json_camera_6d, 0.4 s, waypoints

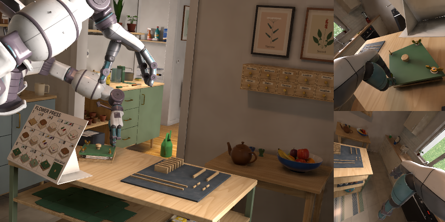R -123 -97 1309, -7 98 18, 94 1 34, 119, tips 21 -14 152, 30 130 154, 6 130 155. L -285 167 2332, -8 98 17, -30 -19 94, 0, tips 30 -44 153, 24 -72 155, 9 -54 84. Base. Camera 687, 8 -98 -18
{"right": {"position": [-0.123, -0.097, 1.309], "rotation": [-0.329, -0.192, 0.924, 0.942, 0.007, 0.337], "gripper": 0.119, "thumb": [0.021, -0.014, 0.152], "index": [0.030, 0.130, 0.154], "middle": [0.006, 0.130, 0.155]}, "left": {"position": [-0.285, 0.167, 2.332], "rotation": [-0.951, -0.025, -0.307, -0.297, -0.191, 0.935], "gripper": 0.000, "thumb": [0.030, -0.044, 0.153], "index": [0.024, -0.072, 0.155], "middle": [0.009, -0.054, 0.084]}, "base": [0.000, 0.000, 0.000]}

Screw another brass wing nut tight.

{"right": {"position": [-0.124, -0.098, 1.309], "rotation": [-0.329, -0.191, 0.925, 0.942, 0.007, 0.337], "gripper": 0.119, "thumb": [0.021, -0.014, 0.152], "index": [0.030, 0.130, 0.154], "middle": [0.006, 0.130, 0.155]}, "left": {"position": [-0.285, 0.163, 2.331], "rotation": [-0.854, 0.018, -0.520, -0.513, -0.194, 0.836], "gripper": 0.022, "thumb": [0.020, -0.028, 0.153], "index": [0.022, -0.088, 0.155], "middle": [0.009, -0.052, 0.091]}, "base": [0.000, 0.000, 0.000]}
